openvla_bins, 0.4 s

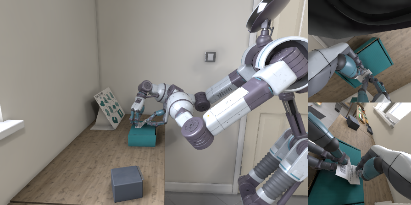R -117 133 1372, -15 96 23, -36 17 -92, 0, tips 21 51 152, 30 65 155, 6 65 154. L -28 126 1360, -92 36 12, -38 -92 -13, 0, tips 22 -47 153, 30 -63 154, 6 -59 153. Base. Camera 1333, 1 -97 -24

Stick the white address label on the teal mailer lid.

128 129 128 128 128 128 0 131 147 118 127 115 122 128 122 125 128 128 128 128 128 127 0 128 128 128 128 128 128 128 130 127 128 128 128
